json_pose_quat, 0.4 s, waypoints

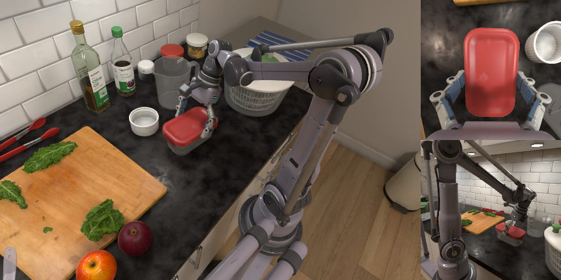R 337 -66 65, 4 37 -93, 99 -11 0, 97. Camera -17 390 656, 35 -57 -75, -79 -61 10
{"arm": {"position": [0.337, -0.066, 0.065], "rotation": [0.125, -0.732, -0.655, -0.141], "gripper": 0.097}}

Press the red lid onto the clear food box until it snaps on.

{"arm": {"position": [0.336, -0.065, 0.057], "rotation": [0.106, -0.735, -0.658, -0.123], "gripper": 0.092}}
